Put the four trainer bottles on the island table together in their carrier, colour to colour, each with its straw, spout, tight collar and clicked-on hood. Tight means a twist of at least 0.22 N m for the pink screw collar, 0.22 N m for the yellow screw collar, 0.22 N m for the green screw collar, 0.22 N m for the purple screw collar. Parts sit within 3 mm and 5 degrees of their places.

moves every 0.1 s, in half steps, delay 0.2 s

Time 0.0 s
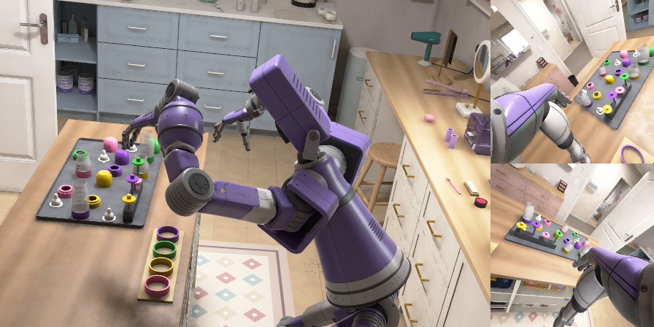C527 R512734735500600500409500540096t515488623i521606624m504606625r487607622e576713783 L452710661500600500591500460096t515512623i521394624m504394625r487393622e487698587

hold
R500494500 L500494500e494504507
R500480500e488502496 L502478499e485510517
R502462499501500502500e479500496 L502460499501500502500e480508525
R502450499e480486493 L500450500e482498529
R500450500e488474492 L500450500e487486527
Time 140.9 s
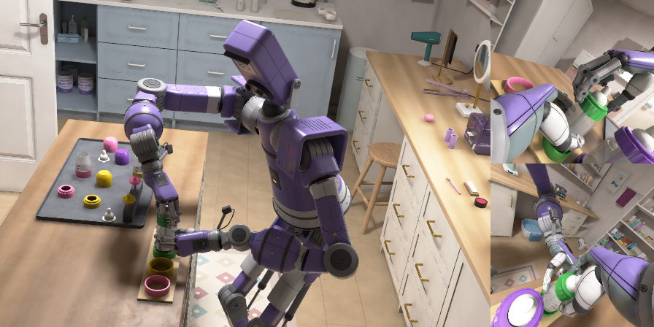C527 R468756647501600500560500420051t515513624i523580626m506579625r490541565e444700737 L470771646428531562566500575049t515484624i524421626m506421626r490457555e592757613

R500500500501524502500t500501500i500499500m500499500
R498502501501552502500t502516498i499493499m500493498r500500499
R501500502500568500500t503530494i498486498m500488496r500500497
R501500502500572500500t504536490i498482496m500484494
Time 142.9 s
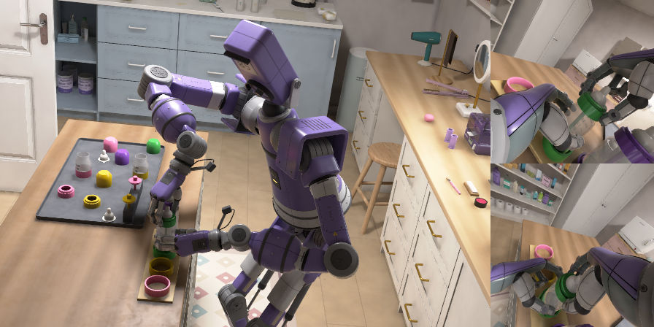C527 R469756647500600500431500428045t510516624i525576625m506576625r490543556e448687728 L470771646429531563566500575049t515484624i524421626m506421626r490457555e592757613

R499498498501536502500
R497498499501536502500
R498500501500530500500t514537489m499482494 L498502501
R498500501500524500500
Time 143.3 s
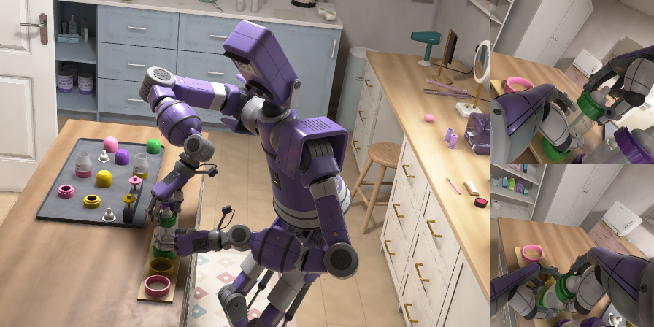C527 R469756647500600500415500447045t509516624i525576625m507576625r489543556e451686721 L470770646429530563566500575049t514484624i524420626m507420626r490457555e592757613

R500500500500500500500t517537489 L500500500500500500500
hold
Rt518538489
hold
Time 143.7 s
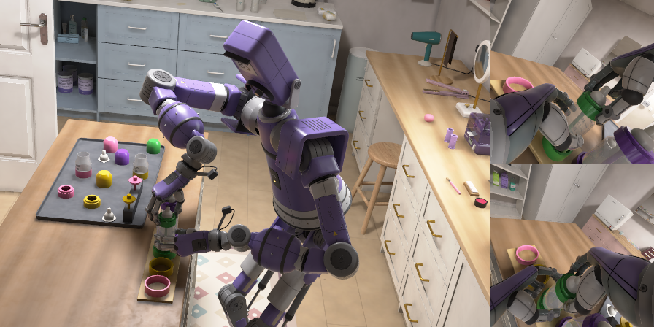C527 R469756647500600500414500449045t510516624i525576625m507576625r489543556e451686721 L470770646430531564568500574049t514484624i525420626m507420626r490457555e592756612

hold
Rt515537490m498483495 Lt505468492
R497498499t508518497i498492499m499492498 L500500500t502484498i499509499m499510498
R499496498t500499500i500501500m501500500 L502500499t500501500i500499500m500500501
Rm501501500 Lm500499500
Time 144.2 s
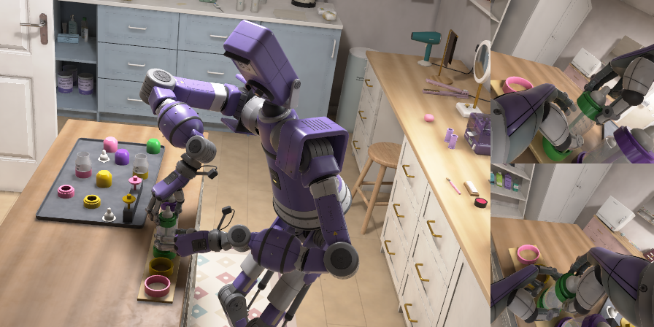C527 R469756647500600500414500449046t511515624i525576625m506576625r489543556e451686721 L470770646430531565568500574049t514484624i525420626m507420626r490457555e592756612

R500498500t501499500i500502500m500502500 Lt500501500i500499500m500499500
Rt501499500i500502500m500502500 L500500500t500501500i500498500m500498499
R501496502t501498500i500503500m500503500 L501498497t500503500i500497500m500497499
R500476500t503492500i500508500m500508500r500498504 L514494488t500510500i499491500m500492499r500502504
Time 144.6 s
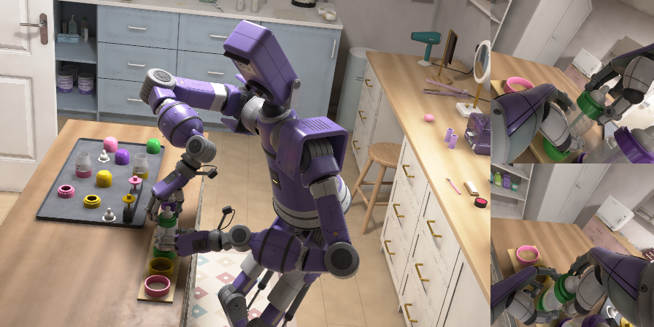C527 R469755647500600500413500450050t510513624i525578625m507578625r489543556e451686721 L470770646429531564567500574053t514486624i525418626m507418627r490457555e592756612

R497452503t503491500i499511500m499511500r500499505 L529486475t501514500i499488499m500488499r500501505
R490430517t503493500i499508500m499508500r501499505e501454534 L548476459t501512500i499490499r500501505
R480420536t502498500r501499505 L562464446i500496500m500495500r500501506
R466432559r501499504 L564452439r500501505
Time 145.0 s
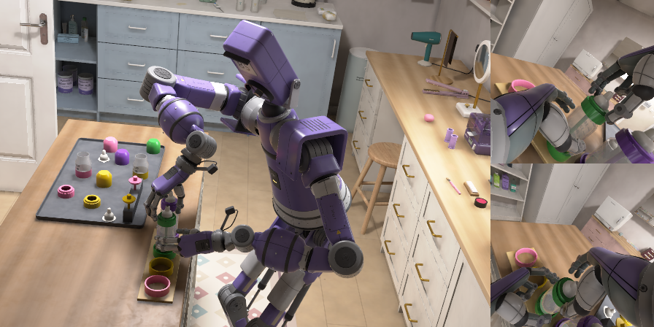C527 R468748648500600499413500451067t513505624i524587626m507587625r489542560e451681724 L475768642429530563566500575074t514497624i524407626m507408626r490458559e599750610

R456456577r500499504 L556446438500498500500i500501500r500501504
R446478585 L543446437499490498500
R444490590e489506615 L529448429499478498500
R445498592e496514616 L519450421498470496500m499501499r500500501
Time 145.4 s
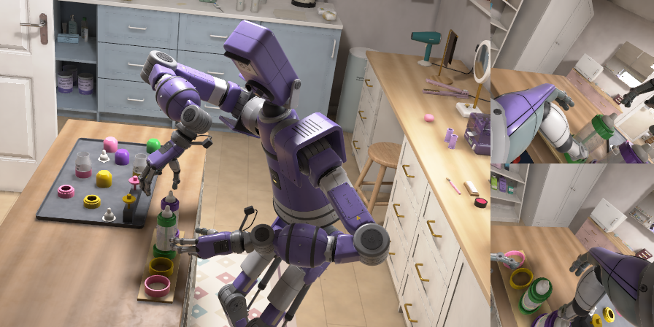C527 R460736661500600499413499451070t515504624i524589625m506589625r490541565e448677744 L488758629428531562565500576081t515501624i524406626m507405626r490459565e612731606

R444500595e505520617 L513448412498466496500
R445504592e513524616 L510450409498468496500
R449508590 L509450407498470496500
R450512594502500499500 L511452411498468496500e503474497
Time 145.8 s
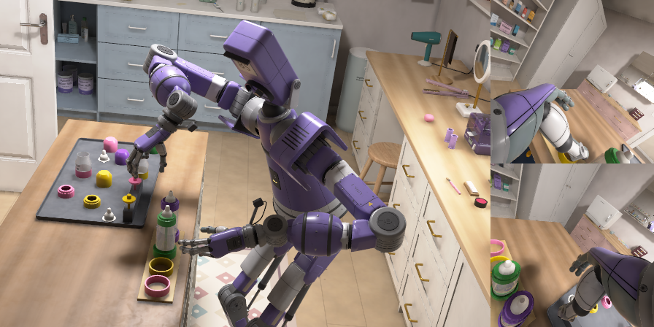C527 R448735681500600499413499450070t515504624i524589625m506589625r490541566e449681770 L491747611418534545548499588080t515501624i524406625m506406625r490460566e617723607

R453514595 L510456420498466496500
R455518596 L508456421498462494500
R460522597 L509454418498462494500
R462524596 L510456420498464494500
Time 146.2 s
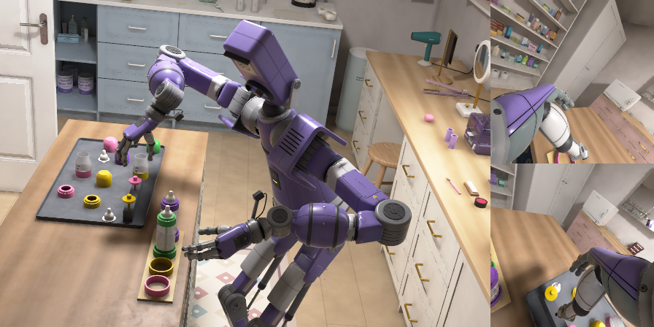C527 R438738702500600500413500450070t515504624i524589625m506589625r490541566e457691793 L493737592411537525526499597080t515501624i524406625m506406625r490459566e616718605

R464524595500498500500 L509458423498466494500
R466528596 L504466438498472496500
R468532600 L503474455499480498500
R470532599 L502488478499490498500
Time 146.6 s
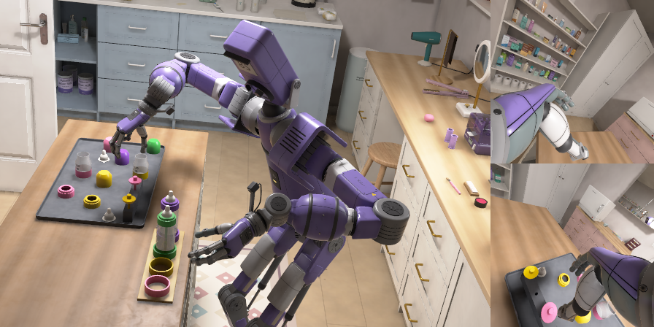C527 R430743723500600499414500449070t515504624i524589625m506589625r490541566e472701811 L494728574409541501501500600080t515501624i524406625m506406625r490459566e612715602

R471534598e571538542 L501494491
R475536597e566538533 L501500497500498500500e502494499
R475536597e560534525
R474536595
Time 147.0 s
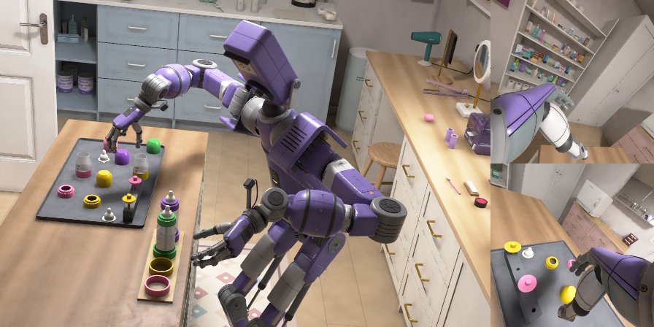C527 R424751745500600499414500449070t515504624i524589625m506589625r490541566e488710821 L495726570409542495495500600080t515501624i524406625m506406625r490459566e611714601

R478542598 L500500500
R480542597
R480540597e536516509
R481538590e528516506
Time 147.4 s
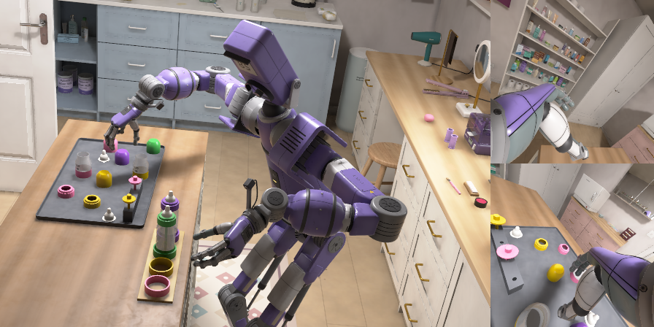C527 R418760768500600499414500449070t515504624i524589625m506589625r490541566e499714824 L495726570409542495494500600080t515501624i524406625m506406625r490459566e611713601

R483532579e519512503
R487524557
R492516538
R494508518
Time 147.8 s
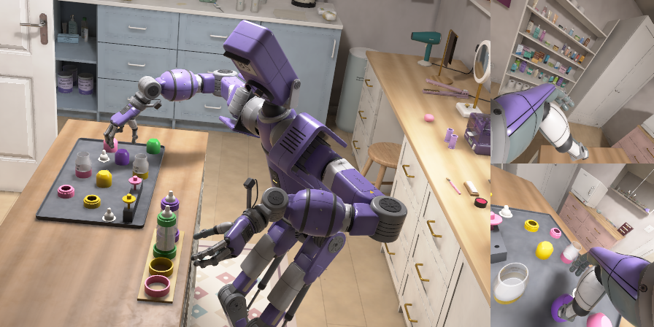C527 R415767784500600499414500450070t515504624i524589625m506589625r490541566e503717825 L495726570409542495494500600080t515501624i524406625m506406625r490459566e611714601

hold
R500500500
hold
hold
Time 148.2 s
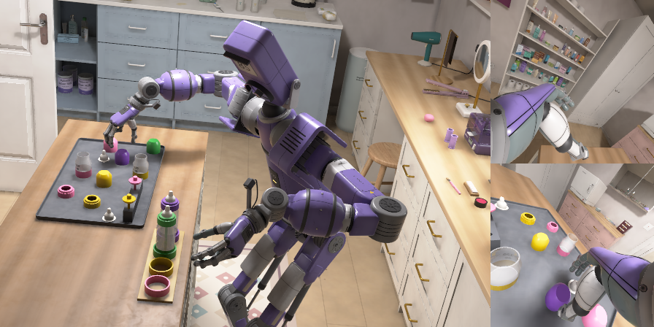C527 R414768787500600500414500450070t515504624i524589625m506589625r490541566e503717825 L495726570409542495494500600080t515501624i524406625m506406625r490459566e611714601

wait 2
R502518499t500506500i500495500m500495500
R502540499
R500552500t500506500m500495500
R500554500t500505500i500495500m500495500e495504498
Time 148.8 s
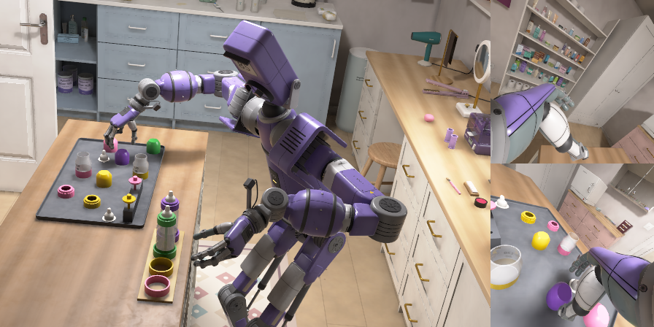C527 R414774787500600500414500449061t515509624i524585625m506585625r490541566e503717825 L495726570409542495494500600080t515501624i524406625m506406625r490459566e611714601

R501544502t500504500i500495500m500495500e497510497
R500532500501498502500t500504500i500495500m500495500
R500518500t500504500i500495500m500495500
Rt500504500i500495500m500495500
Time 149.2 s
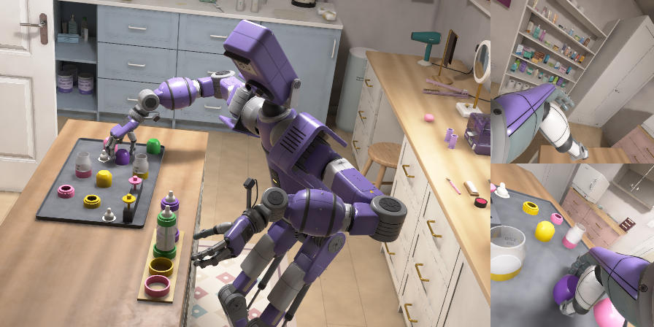C527 R414782787500600500414500449051t515514624i524579625m506579625r490541566e502718825 L495726570409542495494500600080t515501624i524406625m506406625r490459566e611713601

Rt500499500i500495500m501500500
Rt500502500i500499500m500499500
Rt501507500i499498500m500497499r500500499
Rt501513498i499496499m500494498r500500497
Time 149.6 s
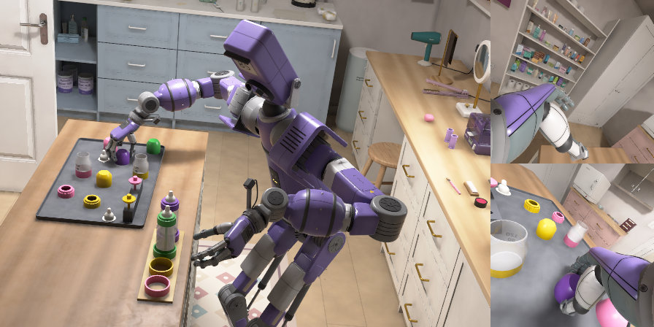C527 R414782787500600500414500449049t515513624i524576626m507578626r490541566e502718825 L495726570409542495494500600080t515501624i524406625m506406625r490459566e611713601

Rt501514498i499495499m500493498
Rt501514498i499493499m500492498r500500497
Rr500500497
hold
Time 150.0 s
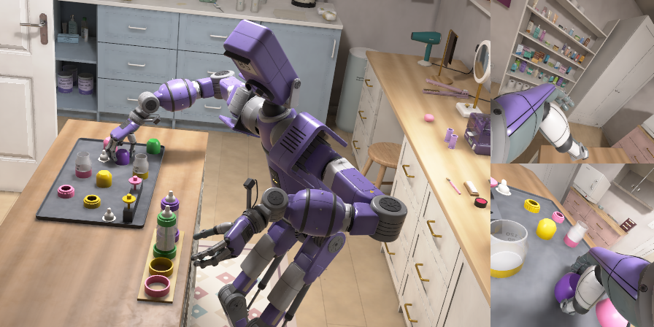C527 R414782787500600500414500449047t515515624i524577625m506577625r490541563e502718825 L495726570409542495494500600080t515501624i524406625m506406625r490459566e611713601

R500496500r500500497
R501474497
R501450493t500514498i500493499m500493499r500501497
R506430478 L500500500
